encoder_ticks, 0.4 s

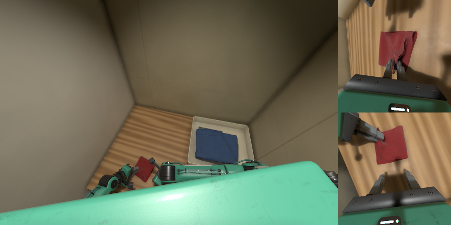R joints 19 23 -82 103 11 -64 30, 317 31 72, 23 29 -93, 79 -61 0, 60. L joints -15 30 -30 96 44 -31 -117, 375 166 26, 41 -51 -75, -60 47 -65, 12. Torso joints 921. Base. Head -9 52. Camera 127 -10 906, 61 -9 -79, -15 -99 0
2259,2309,1119,3223,2173,1314,2389,60,1878,2391,1708,3144,2545,1691,714,12,921,0,0,2048,1950,2636

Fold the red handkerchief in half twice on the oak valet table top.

2259,2309,1119,3223,2173,1314,2389,60,1883,2387,1710,3149,2539,1681,721,32,921,0,0,2048,1951,2638
